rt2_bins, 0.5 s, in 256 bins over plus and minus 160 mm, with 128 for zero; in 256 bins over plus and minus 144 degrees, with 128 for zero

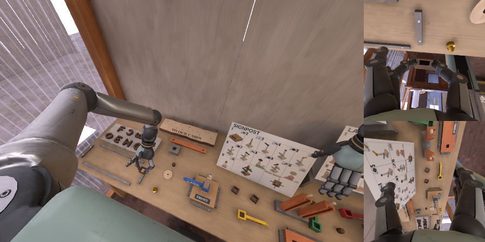R 503 -356 357, -6 0 -100, -100 -4 6, 126, tips 0 -75 145, 23 74 147, 0 74 147, -23 74 147. L 351 349 114, -49 6 -87, -5 -100 -5, 29, tips 0 24 145, 23 -80 145, 0 -22 146, -23 -84 143. Base. Camera 130 30 833, 64 26 -73, 37 -93 0

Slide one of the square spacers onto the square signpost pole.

0 128 128 128 128 128 128 0 128 128 128 128 128 128 128 128 128 128 128 128 143 29 179 128 128 128 227 128 128 128 128 128 128 128 128 128 128 128 128 128 128 128
